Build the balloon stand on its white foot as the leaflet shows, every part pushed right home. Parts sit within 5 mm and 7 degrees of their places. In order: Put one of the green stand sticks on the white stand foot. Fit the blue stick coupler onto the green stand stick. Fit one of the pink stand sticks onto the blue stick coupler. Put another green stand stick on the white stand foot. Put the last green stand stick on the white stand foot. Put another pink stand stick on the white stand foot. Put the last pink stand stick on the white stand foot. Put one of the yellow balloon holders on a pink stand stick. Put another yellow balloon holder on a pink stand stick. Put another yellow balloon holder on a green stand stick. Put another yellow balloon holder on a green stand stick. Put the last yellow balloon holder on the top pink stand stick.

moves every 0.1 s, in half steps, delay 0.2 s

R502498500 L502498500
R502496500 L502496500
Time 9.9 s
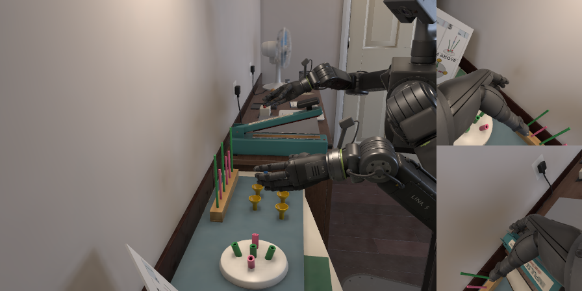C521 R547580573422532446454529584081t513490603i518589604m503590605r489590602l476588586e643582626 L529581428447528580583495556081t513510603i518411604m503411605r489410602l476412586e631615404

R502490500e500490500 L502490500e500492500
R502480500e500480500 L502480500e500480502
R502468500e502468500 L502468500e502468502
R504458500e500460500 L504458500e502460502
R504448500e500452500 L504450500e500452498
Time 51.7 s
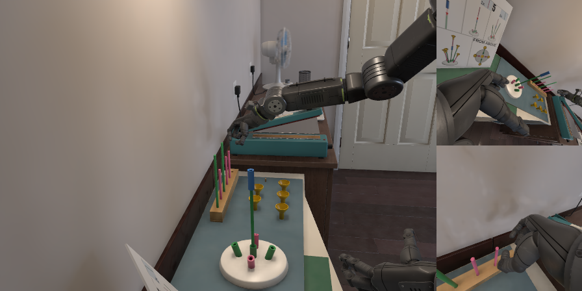C521 R508604524456587476452500588017t514519590i514560592m505537562r492534555l482533550e608549490 L556586361507515599589455500081t513510603i518411604m503410605r489410602l476412586e649572321

R483534487t500501499i500498499m500500501r500500501l500500501
R487528489t501507498i501493498m500500499r500500499l500500499
R491522491t500496501i499505502m500500501r500500501l500500501
R496512494
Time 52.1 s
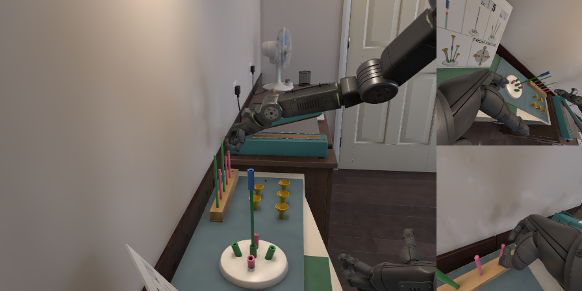C521 R504611522456587476452500588007t514525589i515553590m505537562r492534555l482533550e602551486 L556586361507515599589455500081t513510603i518411604m503410605r489410602l476412586e649572321

Rm500500501
Rt500498501
hold
hold
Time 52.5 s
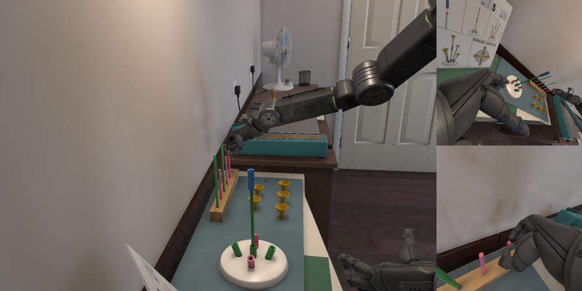C521 R503613521456587476452500588011t514523590i514556591m505537562r492534555l482533550e600551484 L556586361507515599589455500081t513510603i518411604m503410605r489410602l476412586e649572321

Rt500505500i500495500
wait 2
Ri501495500
Ri501495500
Rt500501500i501495500
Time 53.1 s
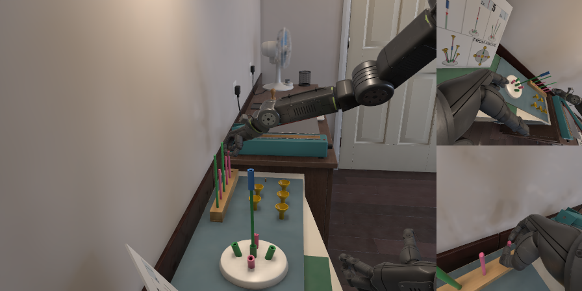C521 R503613521456587476452500588005t514527590i515553591m505537562r492534555l482533550e600551484 L556586361507515599589455500081t513510603i518411604m503410605r489410602l476412586e649572321

Rt500502500i500495500
Rt500503500i500495500
Rt500504500i500495500
Rt500500499i500499499
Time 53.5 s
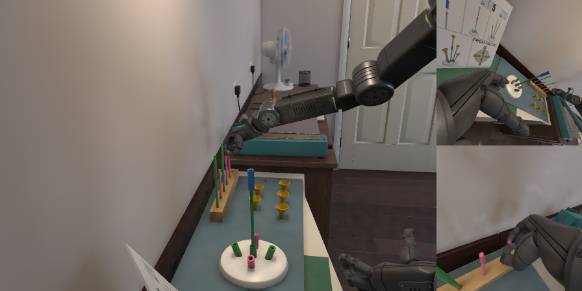C521 R503613521456587476452500588001t514528591i516547592m505537562r492534555l482533550e600551484 L556586361507515599589455500081t513510603i518411604m503410605r489410602l476412586e649572321

Rt501503498i501497498m500500499r500500499l500500499
Ri501497497m500500497r500500497l501500498
Rt501505498i501496498
Rm500500497l501500498
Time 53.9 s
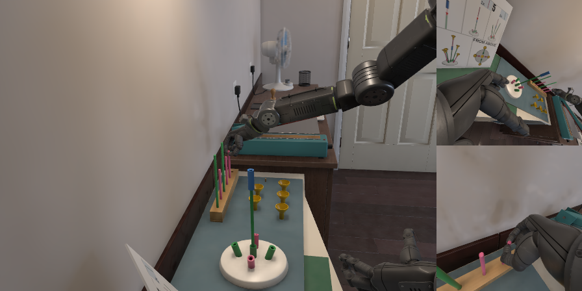C521 R503613521456587476452500588000t515529590i516545592m505537561r492534554l482533549e600551484 L556586361507515599589455500081t513510603i518411604m503410605r489410602l476412586e649572321

R502490500m500500497r500500498l500500498
R502476500r500500498l500500498
R502462500m500500497r500500498l500500498
R502456498
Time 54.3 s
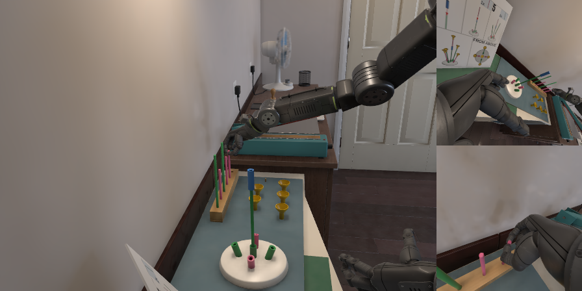C521 R503612522456587476452500588000t515530590i516545592m505537557r492534551l482533547e601551485 L556586361507515599589455500081t513510603i518411604m503410605r489410602l476412586e649572321

R502456498m500500498r500501498l500501498
R502460498e514488519
R502470498
hold
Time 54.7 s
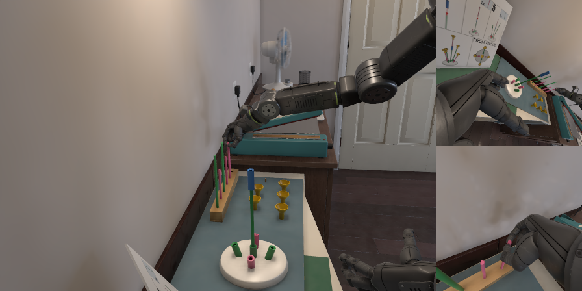C521 R503604522456587477452500588000t515530590i516545592m506537555r492535549l482534545e604550488 L556586361507515599589455500081t513510603i518411604m503410605r489410602l476412586e649572321

R502492498m500501499r499501499l500501499
hold
hold
R515488483498492500500
R527476464498484502500
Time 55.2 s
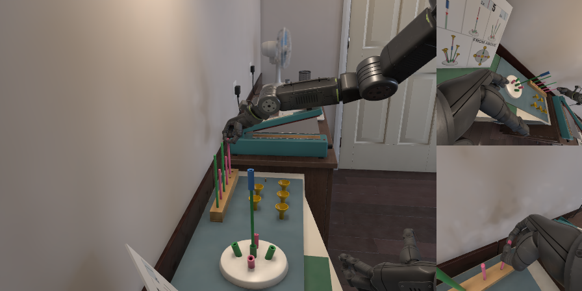C521 R503603521456587476452500588000t515530590i516545592m506537554r491535548l482535544e604549489 L556586361507515599589455500081t513510603i518411604m503410605r489410602l476412586e649572321

R541462440498474502500
R548448422496466504500
R548440406496462502500
R544436398496460502500
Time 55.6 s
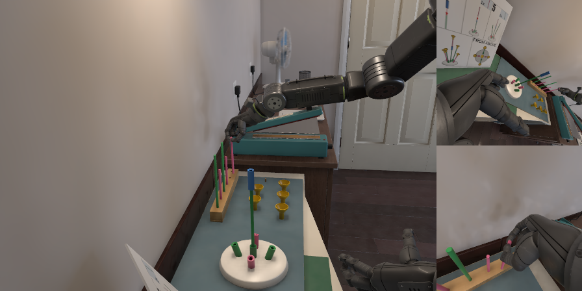C521 R507599516458586472445500584000t515530590i516545592m505538554r491536548l482535544e611548492 L556586361507515599589455500081t513510603i518411604m503410605r489410602l476412586e649572321

R539434394496462502500
R533432395496462502500
R529430395496464502500
R525428394496464502500e512462527
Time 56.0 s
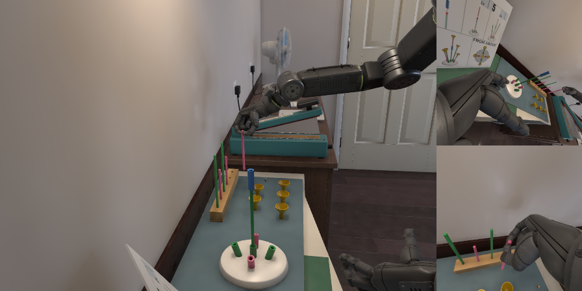C521 R515588499464585462428500569000t515530590i516545592m506538554r491536548l482535544e623544498 L556586361507515599589455500081t513510603i518411604m503410605r489410602l476412586e649572321

R521428392496466502500
R517428390496466502500
R513428391498466502500
R507428389498468502500
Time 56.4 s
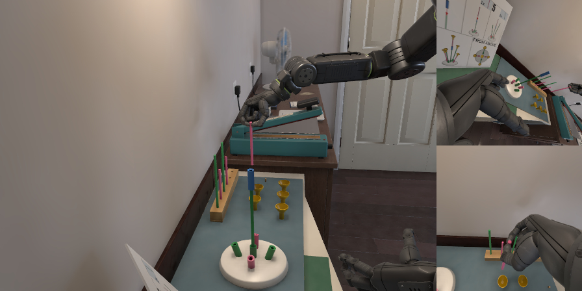C521 R519576480471584454415499552000t515530590i516545592m506538554r491536548l482535544e626538502 L556586361507515599589455500081t513510603i518411604m503410605r489410602l476412586e649572321

R503430389498468502500
R499432388500470502500
R493434388500470502500
R489436387500470502500
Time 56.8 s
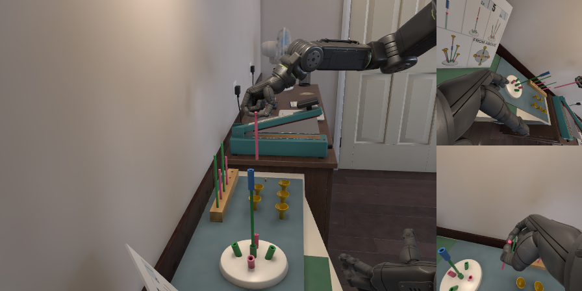C521 R520563460480584449406499535000t515530590i516545592m506538554r491536548l482535544e621535504 L556586361507515599589455500081t513510603i518411604m503410605r489410602l476412586e649572321

R482442385502470502500
R477450386502470502500
R474466398502474500500
R475482418502478500500
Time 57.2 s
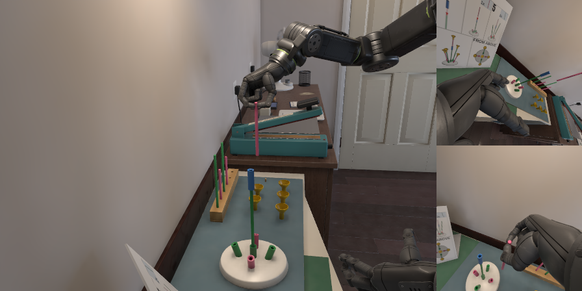C521 R518553439489584447401498517000t515530590i516545592m506538554r491536548l482535544e607534502 L556586361507515599589455500081t513510603i518411604m503410605r489410602l476412586e649572321

R484504447502486500500
R494520474
R501520492
hold
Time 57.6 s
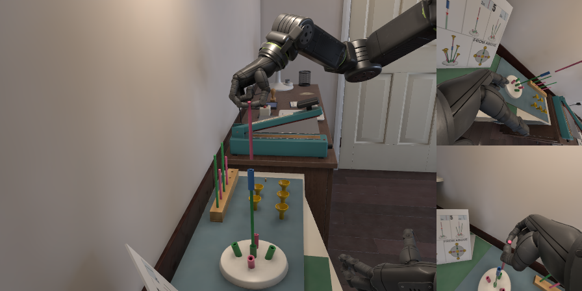C521 R514550424497585448400498503000t515530590i516545592m506538554r491536548l482535544e593539492 L556587361507515599589455500081t513510603i518411604m503410605r489410602l476412586e650572321

hold
hold
hold
Rt501503499i501495497
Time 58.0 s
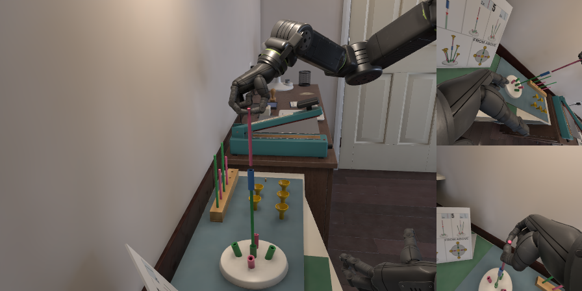C521 R514552423497585447400498502000t515530590i516545592m506538554r491536548l482535544e594539492 L556586361507515599589455500081t513510603i518411604m503410605r489410602l476412586e650572321

R502500500
R504504500498500502500
R504508498496500502500
R504510498
R502510498
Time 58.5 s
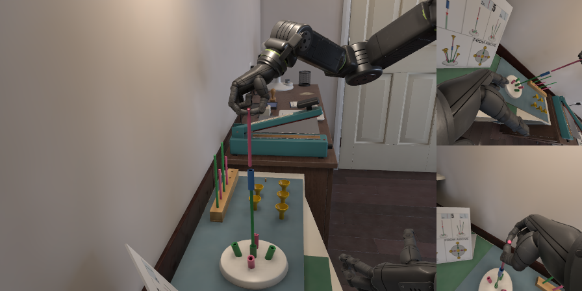C521 R514553423496585447400497502000t515529590i517545592m505538554r491536548l482535544e595540492 L556586361507515599589455500081t513510603i518411604m503410605r489410602l476412586e649572321

R502514498
R502516498
R504520500498500500500
R506520501496500500500
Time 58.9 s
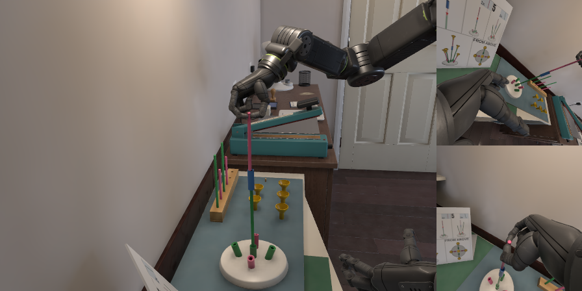C521 R514555423496584446400497502000t515529590i517545592m506538554r491536548l482535544e595541492 L556586361507515599589455500081t513510603i518411604m503410605r489410602l476412586e649572321

R506522503494500500500
R506518503494500500500
hold
hold
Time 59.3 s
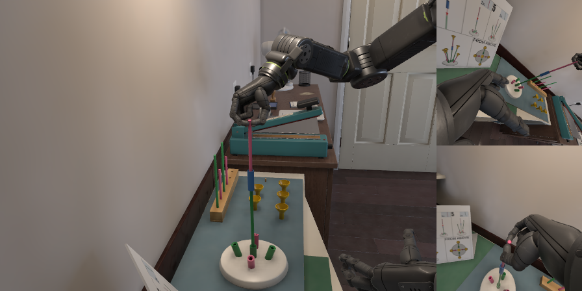C521 R514559423496583444400497502000t515529590i517545592m505538554r491536548l482535544e598542492 L556586361507515599589455500081t513510603i518411604m503410605r489410602l476412586e649572321

hold
Rt500503499i500497498
Rt500501500i500499500
Rt500499500i500501500
Rt500498500i500501500
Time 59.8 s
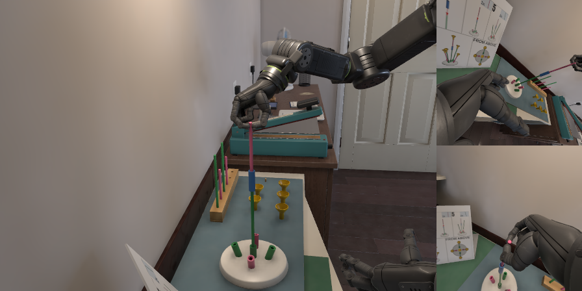C521 R514560424496582443400497502000t515529590i517545591m505538554r491536548l482535544e599542493 L556586361507515599589455500081t513510603i518411604m503410605r489410602l476412586e649572321

Rt500498500i500502500
Rt500497500i500503500
Rt500495500i500507500m500500501r500500501l500500501
Rt499493501i498510500m500499504r500500503l500498502
Rt499496500i498508500m500500505l500498503
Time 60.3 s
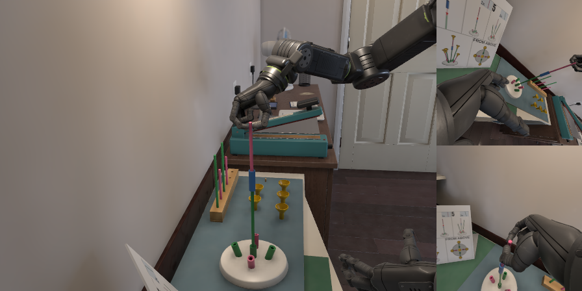C521 R514560424496582443400497502004t515526590i517548591m506538554r491536548l482535544e599542493 L556586361507515599589455500081t513510603i518411604m503410605r489410602l476412586e649572321

Rt499499500m500500505r500499504l500499502
R502496500m500500505
R503482508l501500501
R504464520r500500502l501500501
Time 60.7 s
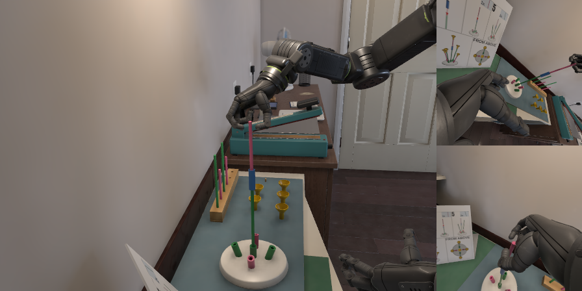C521 R514560424496582443400497502012t514522590i515557591m505537559r491535552l482533546e599542493 L556586361507515599589455500081t513510603i518411604m503410605r489410602l476412586e649572321

R501452534
R496454547504502500500l500500501
R485474567508506497500l500500501
R475496586512508495500r500499501l500500501
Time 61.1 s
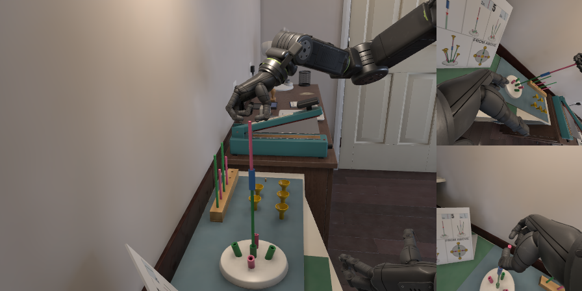C521 R514554428496582443400497503012t514522590i515557591m505537562r491535554l482533547e599537496 L556586361507515599589455500081t513510603i518411604m503410605r489410602l476412586e649572321

R470520597512508495500l500500501
R466536599510508495500l500500501
R468550595508510497500l500500501
R468558593508512497500
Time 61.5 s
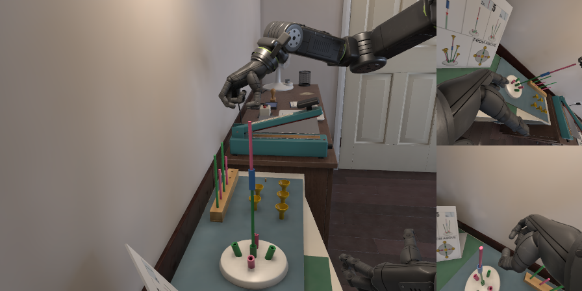C521 R510553441496585448400499506012t514522590i515557591m505537562r491534555l482533549e600533500 L556586361507515599589455500081t513510603i518411604m503410605r489410602l476412586e649572321

R469566589506512500500l501500501
R469572585506512500500
R470576579504512500500
R472578575502514500500
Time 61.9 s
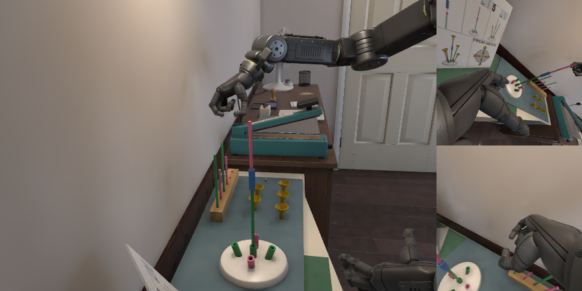C521 R503565461494587451401501513012t514522590i515557591m505537562r491534555l482533550e601533500 L556586361507515599589455500081t513510603i518411604m503410605r489410602l476412586e649572321

R473578566500516502500
R477576556500516502500
R483562538498514502500
R490546521498512502500
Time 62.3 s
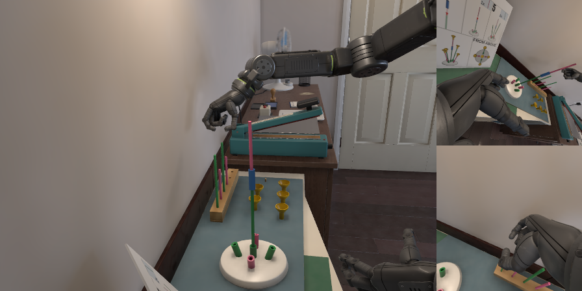C521 R498578473491587452402501520012t514522590i515557591m505537562r491534555l482533550e600536497 L556586361507515599589455500081t513510603i518411604m503410605r489410602l476412586e649572321

R495526508
hold
hold
hold
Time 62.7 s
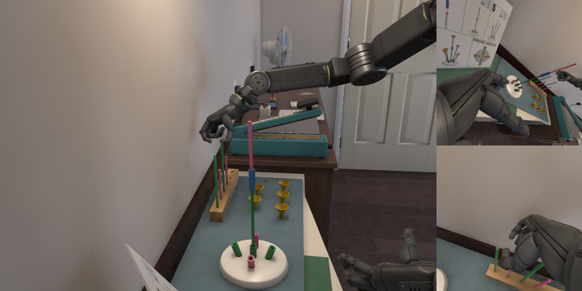C521 R495587479487586452404500527012t514522590i515557591m505537562r491534555l482533550e598540494 L556586361507515599589455500081t513510603i518411604m503410605r489410602l476412586e649572321

R501512490500502500500
R498528480
R496536476
R496534478
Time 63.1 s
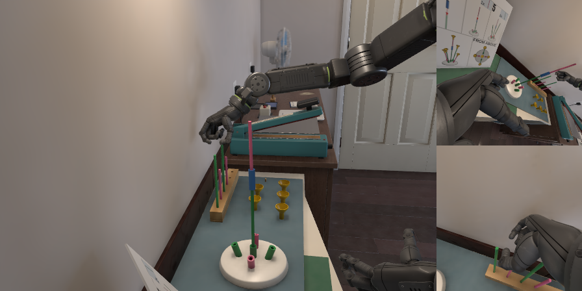C521 R495588479486587452404500528012t514522590i515557591m505537562r491534555l482533550e598541493 L556586361507515599589455500081t513510603i518411604m503410605r489410602l476412586e649572321

R496528480
R499522484
R501514490
hold
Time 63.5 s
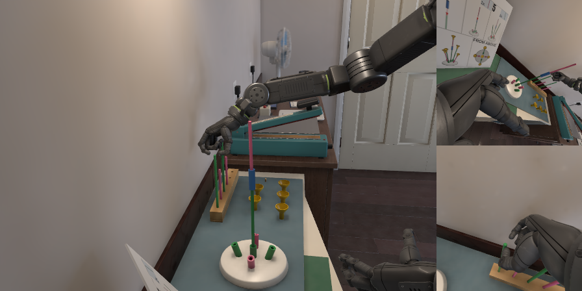C521 R494595475486587452404500528012t514522590i515557591m505537562r491534555l482533550e596545489 L556586361507515599589455500081t513510603i518411604m503410605r489410602l476412586e649572321

hold
hold
Rt500503500i500497500
Rt500505500i500495500
hold
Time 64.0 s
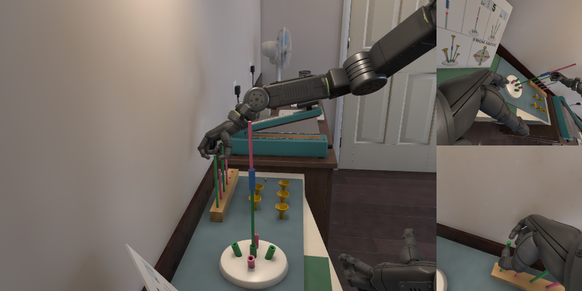C521 R494597474486587452404500528012t514522590i515557591m505537562r491534555l482533550e596545488 L556586361507515599589455500081t513510603i518411604m503410605r489410602l476412586e650572321

Ri500495500
Ri500495500
Rt500501500i500495500
Rt500502500i500495500
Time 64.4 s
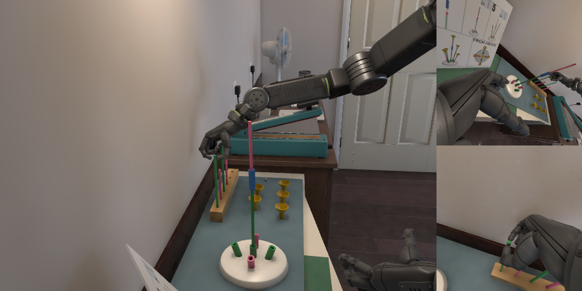C521 R494597474486587452404500528004t514527590i515550592m506537562r491534555l482533550e596545488 L556586361507515599589455500081t513510603i518411604m503410605r489410602l476412586e649572321

Rt500503500i500495500
Rt500504500i500495500
Rt500500499i500499499
Rt501502498i501497497m500500499r500500499l500500499
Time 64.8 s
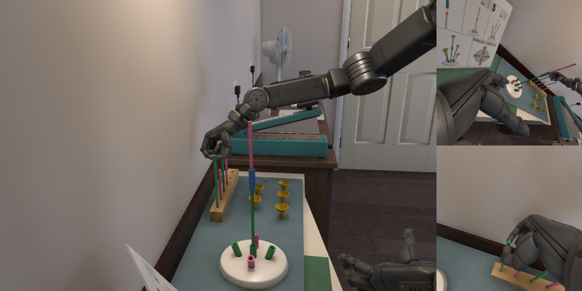C521 R494597474486587452404500528000t514529591i515546592m506537562r491534555l482533550e596545488 L556586361507515599589455500081t513510603i518411604m503410605r489410602l476412586e649572321

R502498498t501504498i501496497m500500497r500500497l500500498
Rt501505498
Rm500500497l501500498
R502494498m500500497r500500498l501500498
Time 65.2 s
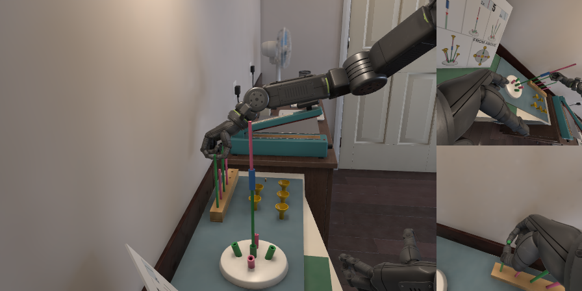C521 R493597474486587452404500528000t515529590i516545591m506537560r491534553l482533548e596545488 L556586361507515599589455500081t513510603i518411604m503410605r489410602l476412586e649572321

R502484498r500500498
R502470500m500500497r500500498l500500498
R504458500
R504454498m500500498r500501498l500501498
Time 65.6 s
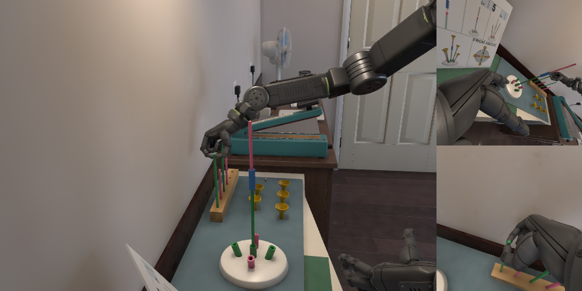C521 R493595474486587452404500528000t515529590i516545592m506537557r492534551l483533546e596544489 L556586361507515599589455500081t513510603i518411604m503410605r489410602l476412586e649572321

R502458498
R502464498
R502478498
hold
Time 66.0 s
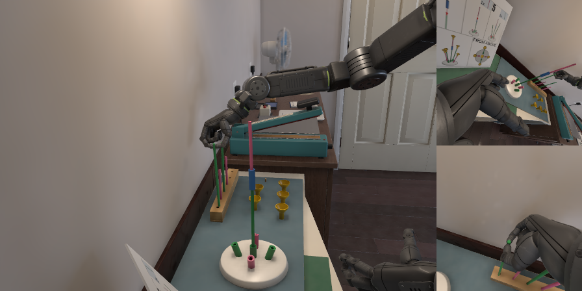C521 R493587474486587452404500528000t515529590i516545592m506537555r492534549l482534544e597542492 L556586361507515599589455500081t513510603i518411604m503410605r489410602l476412586e649572321

hold
Rr500501499
hold
R506498496
R516500481500498500500
R527500464500496496500
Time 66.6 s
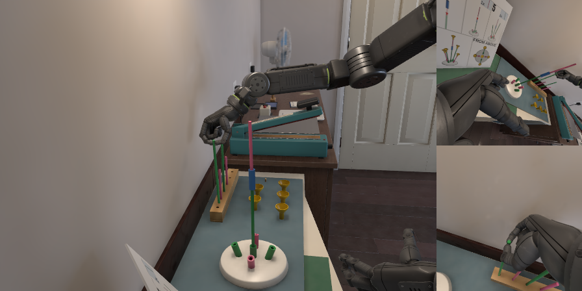C521 R493586474486587452404500528000t515529590i516545592m506537555r492535549l482534544e597542492 L556586361507515599589455500081t513510603i518411604m503410605r489410602l476412586e649572321

R535496435497494492500
R533490411497490490500
R519480394495488488500
R501470388495486486500
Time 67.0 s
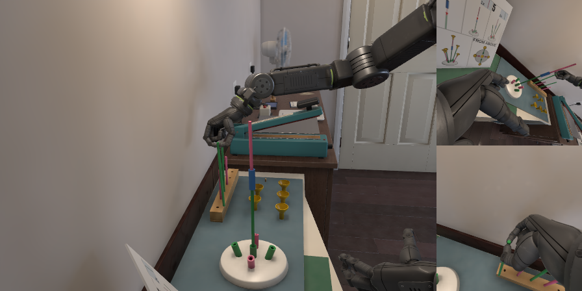C521 R497586468489587451404502527000t515529590i516545592m506537555r492535548l482534544e599542493 L556586361507515599589455500081t513510603i518411604m503410605r489410602l476412586e649572321

R481464387495484484500
R467464390495484484500
R457470393493482483500
R453480397492480481500
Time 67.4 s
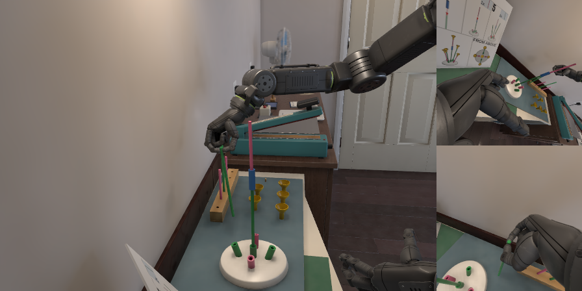C521 R498582449500586449402511519000t515529590i516545592m506537555r492535548l482534544e594544488 L556586361507515599589455500081t513510603i518411604m503410605r489410602l476412586e649572321

R463500415493482483500
R477518438495484484500
R493530464
R505532484
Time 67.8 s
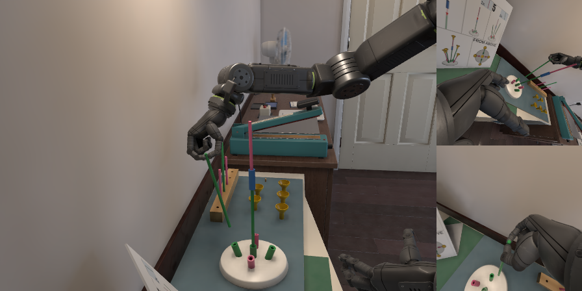C521 R490579430516582446403523506000t515530590i516545592m506537555r492535548l482534544e579544475 L556586361507515599589455500081t513510603i518411604m503410605r489410602l476412586e650572321

R510522495
R508510499500500500500
hold
R502498500
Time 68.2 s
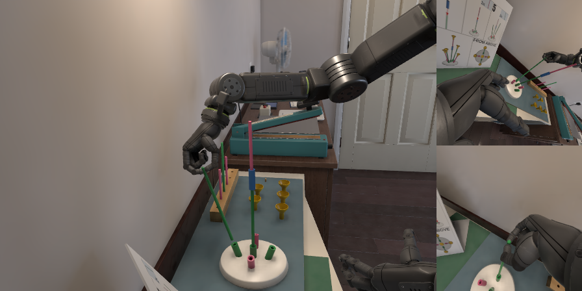C521 R490585426522581445404527502000t515530590i516545592m506537555r492535548l482534544e576544470 L556586361507515599589455500081t513510603i518411604m503410605r489410602l476412586e650572321

hold
R502498500
R504504500
R504508500500500502500
R506512500
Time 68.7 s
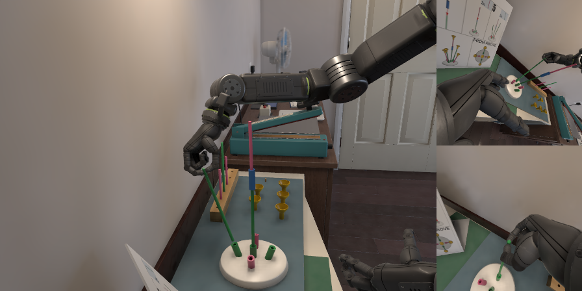C521 R490585426522581445404527502000t515530590i516545592m506537555r492535548l482534544e576544470 L556586361507515599589455500081t513510603i518411604m503410605r489410602l476412586e650572321

R506512500
R508514499
R508516499
R510520499
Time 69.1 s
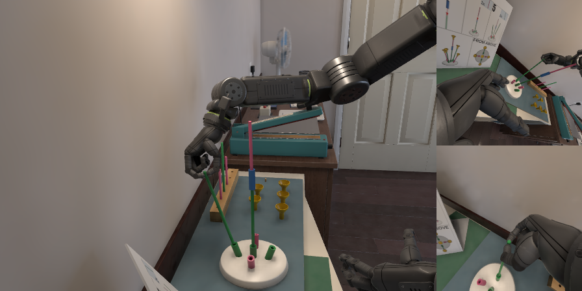C521 R491587426521581445404527502000t515530590i516545592m506537555r492535548l482534544e577545469 L556586361507515599589455500081t513510603i518411604m503410605r489410602l476412586e650572321

R510522497
R510522497
R510520497
R508512499
